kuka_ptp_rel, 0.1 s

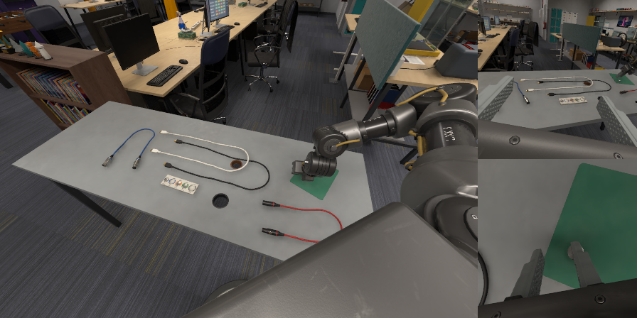R joints 88 65 -123 127 -60 -51 -2, 425 -457 49, 43 -27 -86, -53 -85 0, 36. L joints 4 62 27 94 -68 43 -139, 480 459 321, 52 -85 -7, -85 -51 -13, 110. Torso joints 812. Base. Head -24 49. Camera 121 -32 645, 60 -27 -75, -41 -91 0

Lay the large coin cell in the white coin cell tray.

R: PTP_REL {A1 -0.90, A2 1.59, A3 0.13, A4 -0.61, A5 2.72, A6 -0.04, A7 -3.56}
